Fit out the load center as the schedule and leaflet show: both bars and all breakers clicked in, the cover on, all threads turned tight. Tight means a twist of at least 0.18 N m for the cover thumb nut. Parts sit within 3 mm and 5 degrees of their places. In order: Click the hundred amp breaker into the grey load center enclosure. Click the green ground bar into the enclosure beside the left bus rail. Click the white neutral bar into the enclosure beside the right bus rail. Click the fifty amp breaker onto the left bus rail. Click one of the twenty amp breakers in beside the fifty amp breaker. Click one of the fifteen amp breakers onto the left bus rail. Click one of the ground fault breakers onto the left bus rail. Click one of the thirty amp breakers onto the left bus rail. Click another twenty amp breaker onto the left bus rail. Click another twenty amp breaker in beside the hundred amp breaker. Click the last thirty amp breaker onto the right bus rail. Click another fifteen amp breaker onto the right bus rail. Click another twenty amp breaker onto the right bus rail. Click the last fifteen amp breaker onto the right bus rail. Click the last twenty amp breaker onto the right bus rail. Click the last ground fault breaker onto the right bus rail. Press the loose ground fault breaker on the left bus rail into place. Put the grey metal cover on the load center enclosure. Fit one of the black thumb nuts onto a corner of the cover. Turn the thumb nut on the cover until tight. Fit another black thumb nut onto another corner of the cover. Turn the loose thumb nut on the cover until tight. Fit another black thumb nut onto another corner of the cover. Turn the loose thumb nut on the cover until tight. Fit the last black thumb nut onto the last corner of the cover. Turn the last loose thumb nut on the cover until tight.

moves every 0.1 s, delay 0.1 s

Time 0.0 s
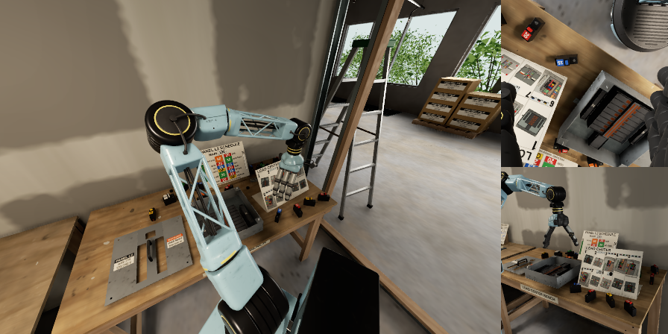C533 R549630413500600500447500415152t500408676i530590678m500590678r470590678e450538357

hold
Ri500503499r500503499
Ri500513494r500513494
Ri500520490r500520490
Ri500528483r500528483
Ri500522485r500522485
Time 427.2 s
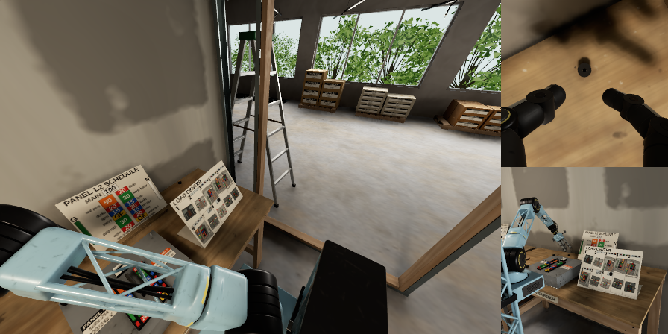C533 R281675324479590537588501547042t500466676i530625656m500531678r470625656e397562290

R508464486
R505480492
R502493497
hold
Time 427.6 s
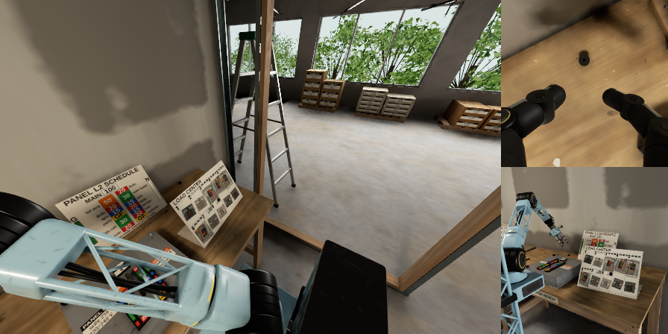C533 R284662319480591537588500547042t500466676i530625656m500531678r470625656e403553288

hold
Rm500500501r500499501
Rt500492503i500495504m500509503r500495504
Rt500473506i500484512m500524505r500484512
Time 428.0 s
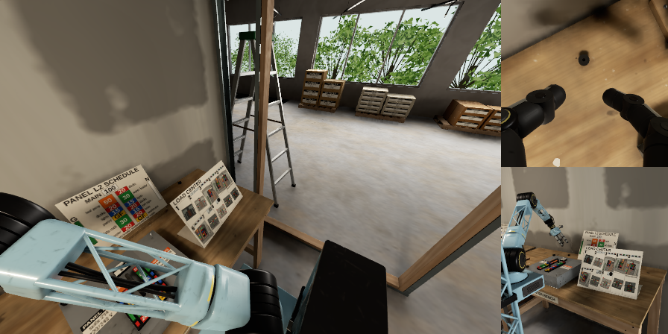C533 R283662319480591537588500547043t500466676i530625656m500532678r470625657e403554287

Rt500454504i500473518m500546502r500475517
Rt500450498i500472517m500547498r500472517
Rt500466495i500479511m500532496r500479511
Rt500482495m500518495
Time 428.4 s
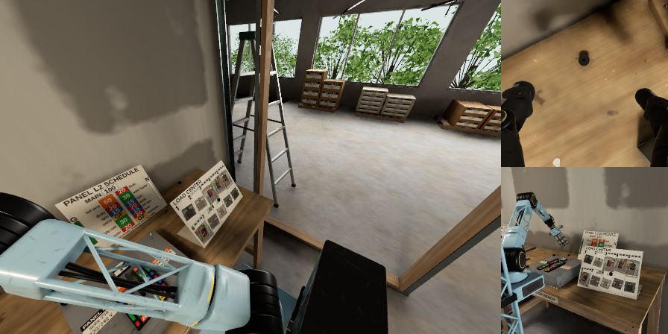C533 R283662319480591537588500547135t500421680i530598675m500579681r470598675e403554287

Rt500489496m500508498
hold
R499501502t500498499i500497501m500498500r500498501
R494511511t500505500i500494500m500493500r500494500
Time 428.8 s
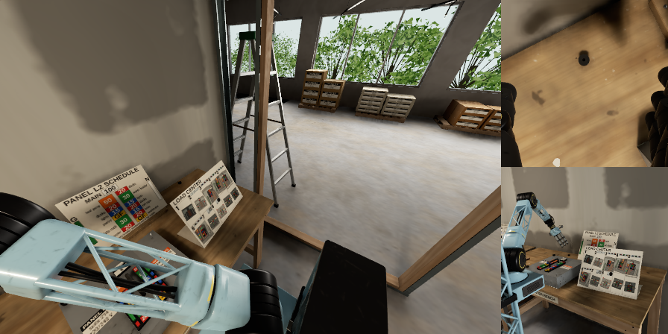C533 R283662319480591537588500547152t500407676i530591678m500591678r470591678e403554287

R489522521499498500500t500509500i500491500m500490500r500491500
R487528526498487499500t500510500i500490500m500490500r500490500
R489524525496474497500t500510500i500490500m500490500r500490500
R494515518495467496500t500509500i500490500m500490500r500490500
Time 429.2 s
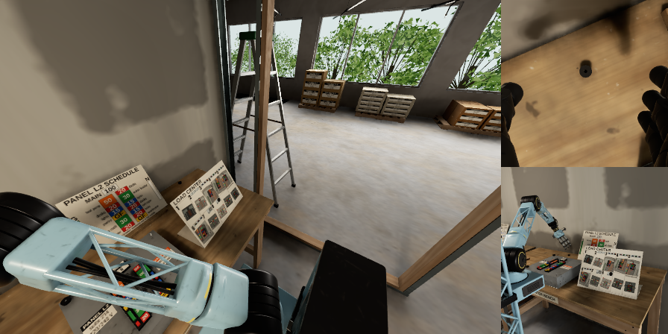C533 R279671327478592533582499557138t500417676i530579678m500579679r470580678e400559293

R497509512494465495500t500507500i500489500m500490500r500489500e506502555
R498506506494465495500t500506499i500489499m500490499r500489499e507506554
R498504506495464494500t500506500i500489500m500489500r500489500e504512551
R498504506496464493500t500507500i500489500m500489500r500489500e501519545
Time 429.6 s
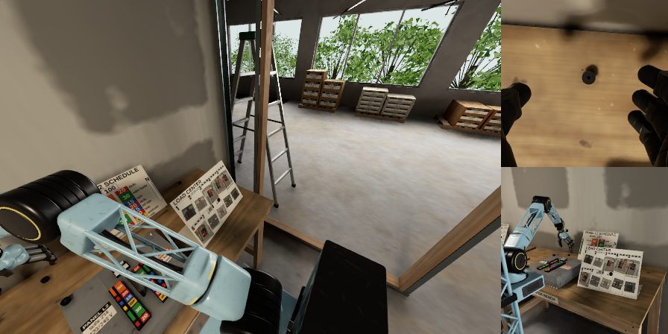C533 R277675330473595515546499589117t500426676i530566678m500566678r470566678e401561312

R497504506497463493500t500508499i500489500m500489500r500489500
R497506506498462492500t500509499i500488500m500489500r500489500
R497506505499461492500t500510500i500488500m500489500r500489500
R496506504500460492500t500510500i500488500m500488500r500488500
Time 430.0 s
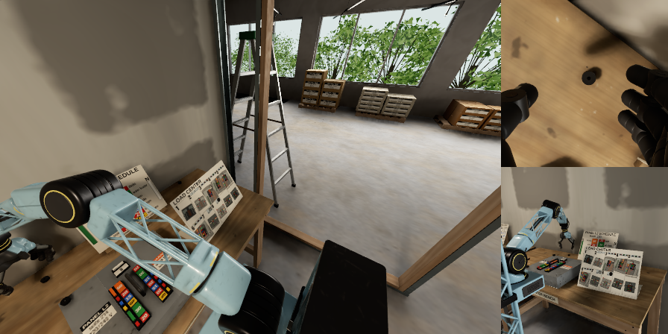C533 R276677332481598500494499600095t500434676i530553678m500553678r470554678e400570328

R496507504501458492500t500511500i500488500m500488500r500488500
R497508504503457492500t500511500i500488500m500488500r500488500e482544504
R497510503505457492500t500510500i500488500m500488500r500488500e482544497
R498511503506463494500t500510500i500488500m500488500r500488500
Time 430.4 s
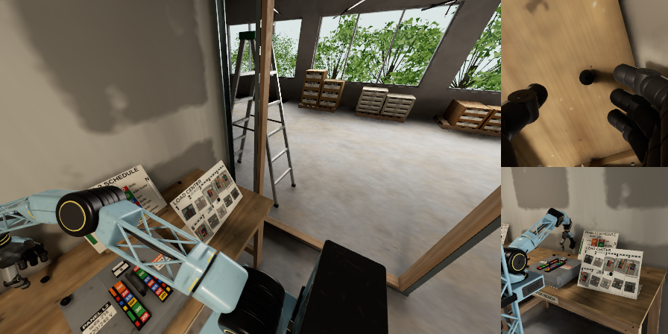C533 R275680334494600495439500579070t500446676i530539678m500539678r470540678e394586332

R498513501505472496500t500511500i500495500m500495500r500495500
R499511500503483498500t500512500i500495500m500495500r500495500
R500506501502493499500t500512500r500497500
Rt500512500i500498500
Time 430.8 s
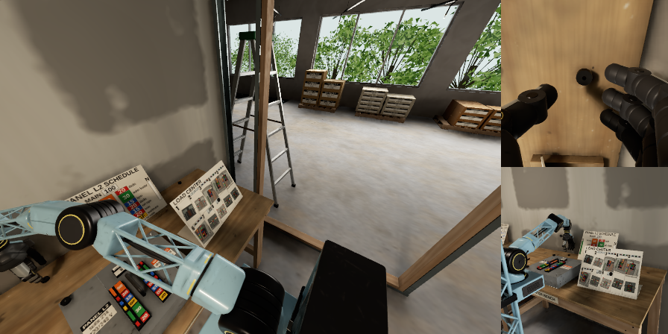C533 R275685335500600500415500553049t500458676i530530678m500530678r470531678e389597329

R500500499500500500500t500503500i500498500m500497500r500498500
Rt500509498i500495499m500494499r500494499
R500500500t500502500i500500501m500500499r500499500
R500506500t500503500i500499500m500500499r500499500
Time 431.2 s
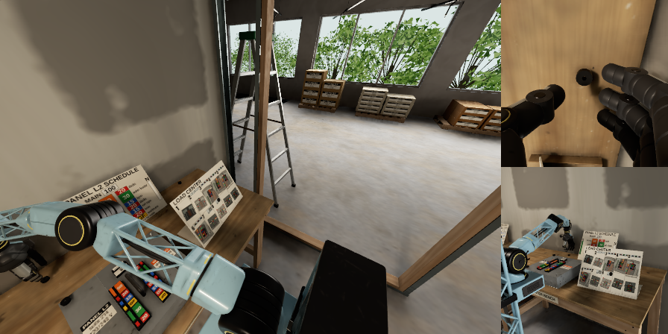C533 R275685335500600500415500553036t500467676i530526678m500526678r470527678e389597329

R501519500t500502500i500502500m500503500r500502500
R501529500t500502500m500502501
R501530500
R500524500i500501500
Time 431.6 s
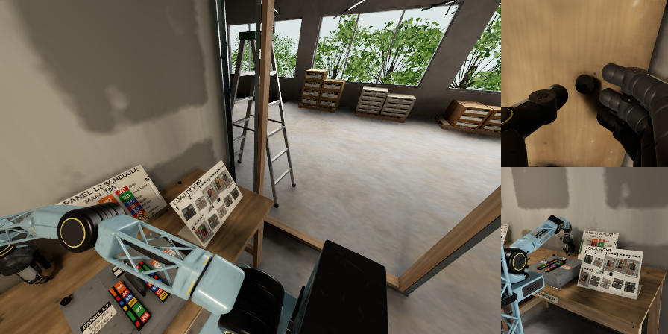C533 R275693335500600500415500553036t500469676i530528678m500528678r470528678e389600329

R500519500
R500511500
hold
hold
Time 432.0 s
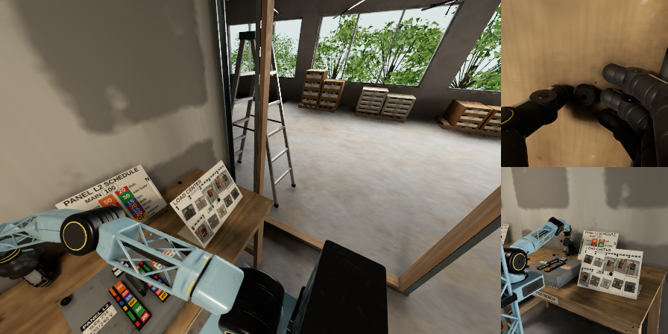C533 R275699335500600500415500553036t500470676i530528678m500529678r470528678e387604329

hold
R502501500t500503500i500497500m500497500r500497500
R502500500t500506500i500494500m500493500r500494500
R502499500t500510500i500490500m500490500r500491500
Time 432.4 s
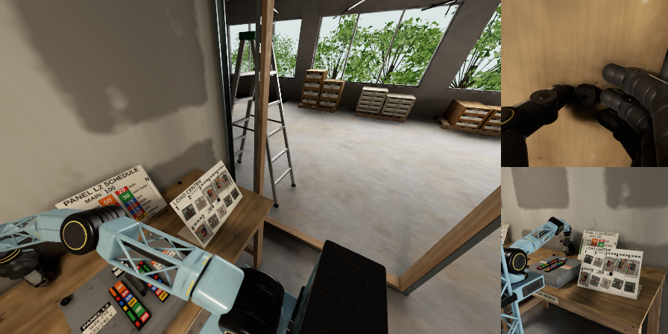C533 R275699335500600500415500553034t500471676i530527678m500528678r470527678e388603330

Rt500503500i500499500m500498500r500499500
Rt500512496i500494498m500494498r500494498
Rt500519492i500491497m500490496r500491497
Rt500521492i500489497m500487496r500489497
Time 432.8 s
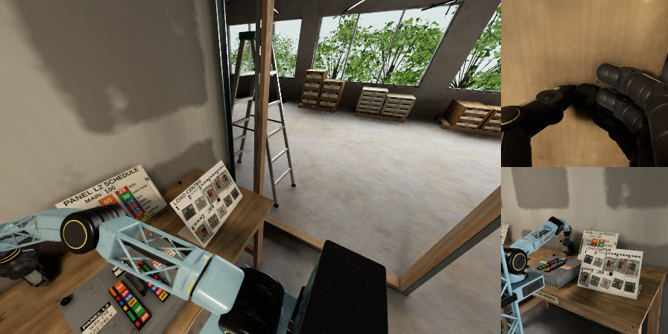C533 R276699335500600500415500553021t500478675i530520677m500523678r470520677e388603330

Rt500517493m500485495
Rt500514495i500495499m500481494r500494499
Ri500496499m500478493
R502492501500499500500m500477493
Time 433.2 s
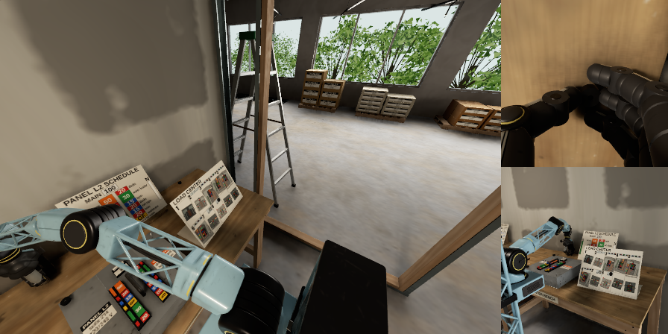C533 R275699335500600500415500553018t500485673i530510675m500526679r470510675e388603330

R504478502500497500500r500498500
R514469505500490500500
R527470510500481500500t500511496m500478493r500500501
R537474515500474500500t500509497i500501501m500481494r500501500e531453533
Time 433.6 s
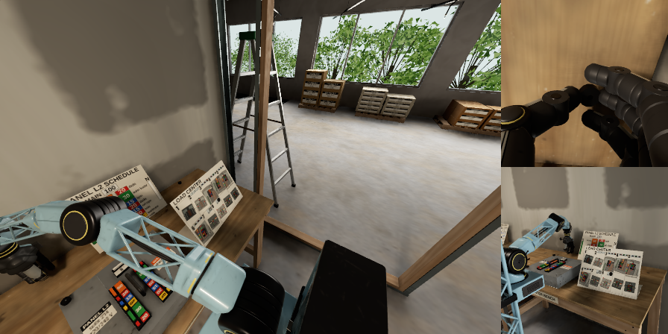C533 R279691336500600500410500544018t500484673i530508674m500526679r470508675e391596332

R546478518500467500500t500508498i500502501m500483495r500502501e536454538
R553482520500460499500t500507498m500484495e542457540
R555486521499455499500t500507498i500502501m500483495r500502501e543463540
R554488520499454499500t500506498m500485496e543470538
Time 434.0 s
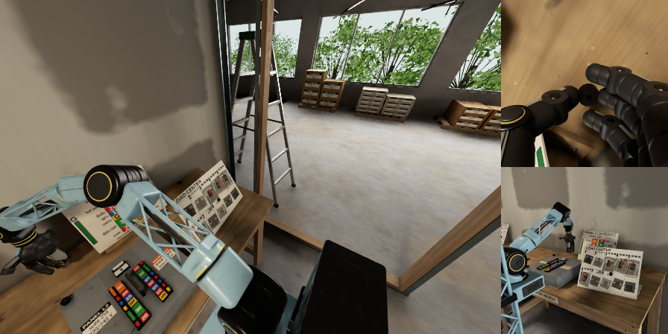C533 R298682344499600501400499496019t500483675i530510675m500525679r470510675e405576346

R551490519499454499500t500505498i500502501m500486496r500502500e541477536
R549490519500454498500t500504499i500502501m500487496r500502501e541482533
R548491519500454498500t500504499i500502501r500503501
R548491519499454499500t500504499m500486496
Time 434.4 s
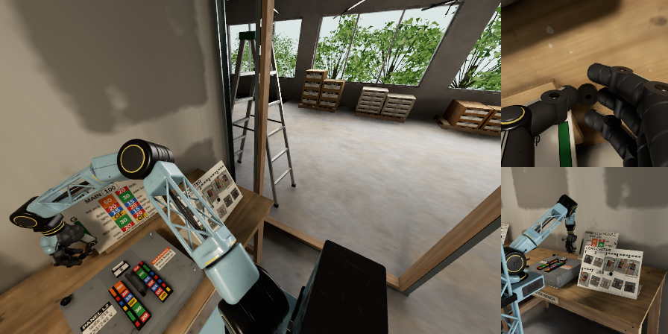C533 R319678351499600501423500436020t500481675i530512676m500524679r470512676e423564361

R548491519499454499500m500489497
R549491519499454499500t500504499i500502501e545492530
R549491519500454499500r500501500e546495530
R550491520500455499500e549496528
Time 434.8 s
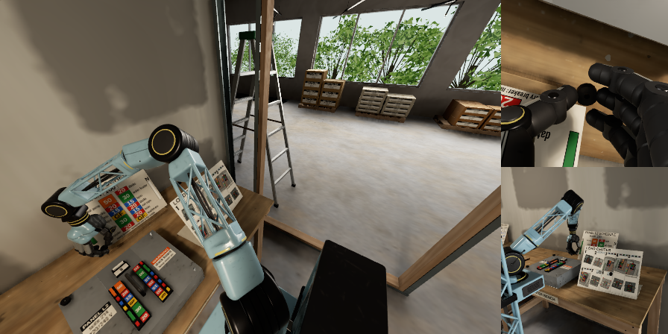C533 R339674359499600500478500402020t500480676i530513677m500523679r470513677e442558372

R552490521500456499500t500504498m500491497e551496525
R554490520499457498500t500503499i500501500r500501501e553497524
R555489521499459498500e555497521
R554490522499463499500t500505498m500490497e556498518
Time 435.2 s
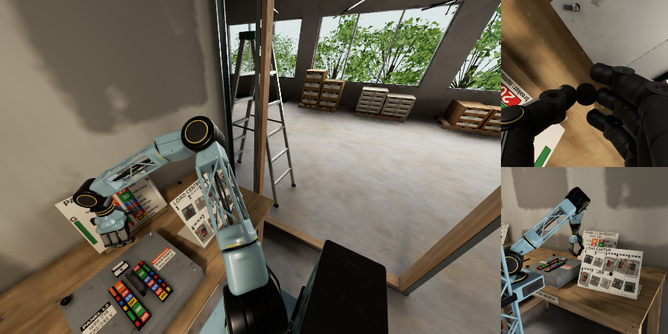C533 R360670367500600500539501408020t500479676i530514677m500523679r470515677e463556383

R543497517500473499500t500506498e544501514
R528505511500484499500m500490497e526504510
R512508505500493499500i500499500
hold
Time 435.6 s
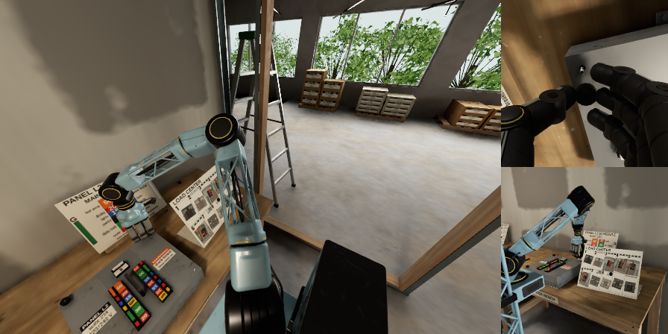C533 R376670373500600501568501427020t500479676i530515677m500523679r470515678e481556388

hold
hold
R502502505
R504505510
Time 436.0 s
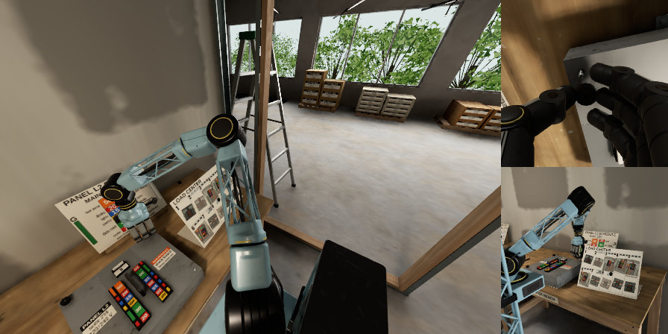C533 R376670373500600500568500427020t500479676i530514677m500523679r470515678e482556389

R504506510
R502506506
R501506503
R501507501
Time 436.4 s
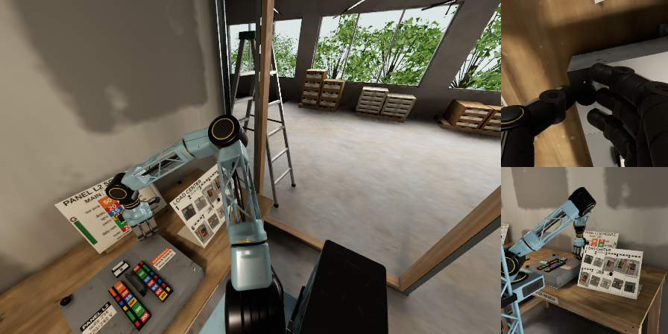C533 R377673376500600500568500427020t500479676i530514677m500523679r470515678e483557390

R500505500
hold
hold
hold
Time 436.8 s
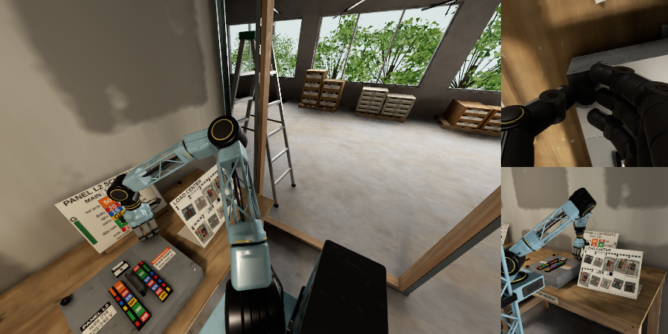C533 R377674377500600500568500427020t500479676i530514677m500523679r470515678e482558390

R500502500
R500504500499502500500
R500505500499515500500
R500504500500529500500e494490492
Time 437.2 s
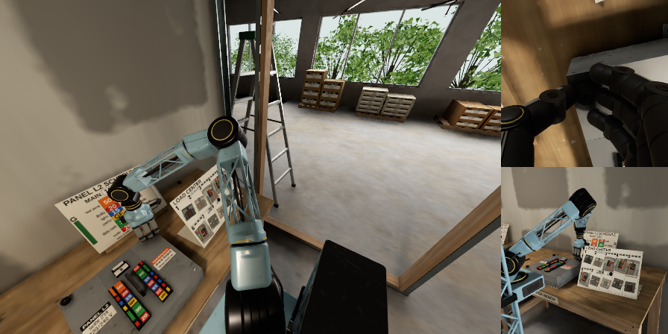C533 R377675377500600500566500425020t500479676i530514677m500523679r470515678e482559391

R500502499501540500500t500505499i500501500m500491498e492484487
R500502499500546500500
R500502500500548500500
R500502499500549500500e489481481
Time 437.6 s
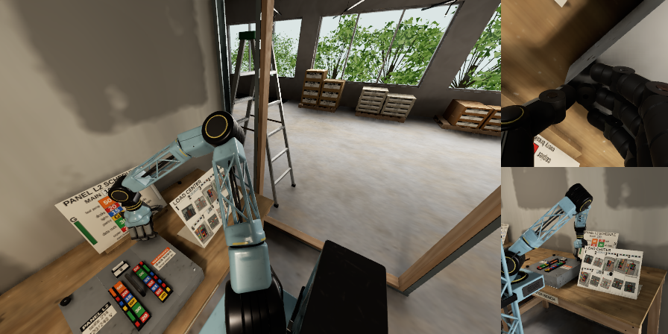C533 R377676377500600500514500401020t500479677i530515677m500522679r470515678e479553386

R500502499500549500500t500505498m500492498
R500502499500550500500
R500502499500550500500m500493498e488483479
R500502499500551500500t500506498m500492498
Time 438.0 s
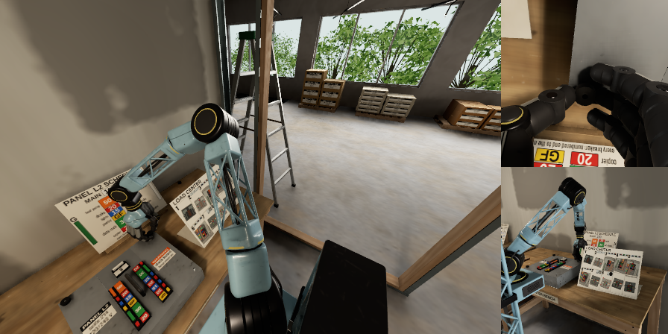C533 R378676377500600500447500415020t500478676i530515677m500521679r470515678e475544377

R500502500500551500500t500509497i500499499r500499499
R500502499500551500500t500510497i500498499m500491497r500498499e486486479
R500502499500551500500t500511496m500490497
R500502499500551500500t500512496i500498500r500498499
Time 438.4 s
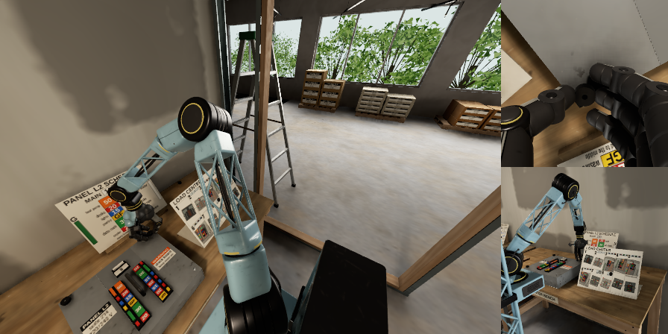C533 R378676377500600500404500471020t500478676i530514676m500521678r470514677e470537368

R499501499500551500500m500489497
R499501499500551500500e487491481
R499502499500551500500
R499502499500551500500
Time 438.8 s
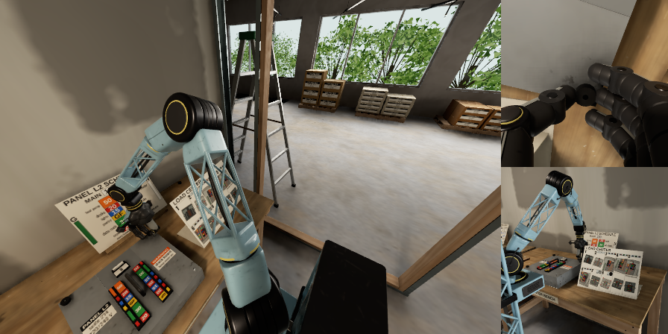C533 R378676376500600500409500541019t500479676i530512677m500522679r470513676e465532359

R498501499500551499500
R498502500500551499500t500509497m500490497e486494481
R498502500501552500500i500501500r500501500
R499501500501553500500
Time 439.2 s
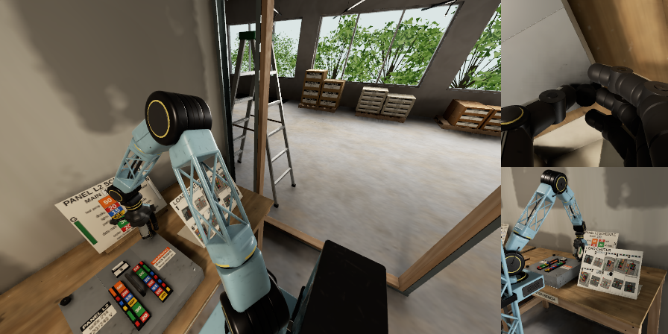C533 R378676376500600499459501591019t500479676i530512677m500522679r470512676e459529351

R499502500500553500500t500508497e487496482
R498502500500553500500t500509497m500489497
R499501501500552500500
R499502500501551499500t500511496i500499499m500488496r500499500e487498484
